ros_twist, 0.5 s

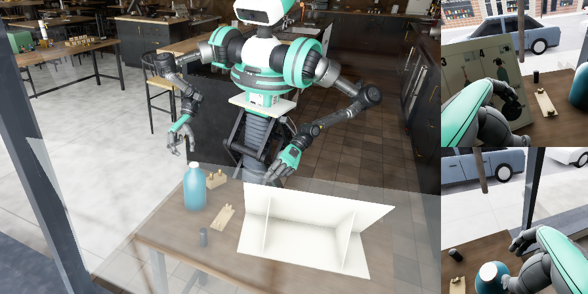R 511 13 233, 16 54 -82, 90 -42 -10, 40, tips 15 19 124, 24 74 125, 6 74 125, -10 40 66, -21 39 59. L 334 284 165, 34 -44 -83, -90 -40 -16, 64, tips 15 -7 124, 24 -86 125, 6 -86 125, -10 -41 66, -21 -39 60. Base. Camera 1124 704 802, -66 -55 -52, -65 76 2

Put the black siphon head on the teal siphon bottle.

right_twist: {linear: {x: -0.005, y: -0.062, z: -0.087}, angular: {x: 0.98, y: -0.37, z: 0.29}}
right_gripper: {position: 0.040}
right_thumb: {thumb_x: 0.000, thumb_y: 0.000, thumb_z: 0.000}
right_index: {index_x: 0.000, index_y: 0.000, index_z: 0.000}
right_middle: {middle_x: 0.000, middle_y: 0.000, middle_z: 0.000}
right_ring: {ring_x: 0.000, ring_y: 0.000, ring_z: 0.000}
right_little: {little_x: 0.000, little_y: 0.000, little_z: 0.000}
left_twist: {linear: {x: -0.128, y: 0.130, z: -0.090}, angular: {x: 0.71, y: 0.51, z: -0.12}}
left_gripper: {position: 0.064}
left_thumb: {thumb_x: 0.000, thumb_y: 0.000, thumb_z: 0.000}
left_index: {index_x: 0.000, index_y: 0.000, index_z: 0.000}
left_middle: {middle_x: 0.000, middle_y: 0.000, middle_z: 0.000}
left_ring: {ring_x: 0.000, ring_y: 0.000, ring_z: 0.000}
left_little: {little_x: 0.000, little_y: 0.000, little_z: 0.000}
cmd_vel: {linear: {x: 0.000, y: 0.000}, angular: {z: 0.000}}
